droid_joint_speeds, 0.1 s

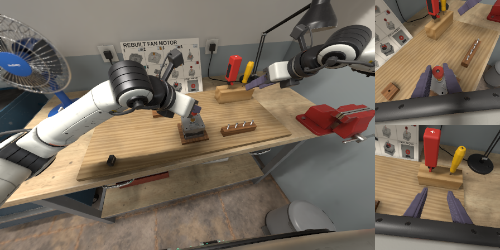R joints 127 71 -120 110 -104 53 39, 586 -347 1071, 70 8 -71, 11 -99 0, 53. L joints 69 19 -61 115 -133 80 40, 499 -74 1054, 55 -52 -66, -69 -73 0, 30. Torso joints 361. Base. Camera 150 -10 1331, 69 -9 -72, -12 -99 0

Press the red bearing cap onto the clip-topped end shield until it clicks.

[0.00, 0.00, 0.00, 0.00, 0.00, 0.00, 0.00, 0.59, -0.02, 0.01, -0.01, 0.00, -0.02, -0.01, 0.00, 1.00, 0.000, 0.000, 0.000, 0.00]
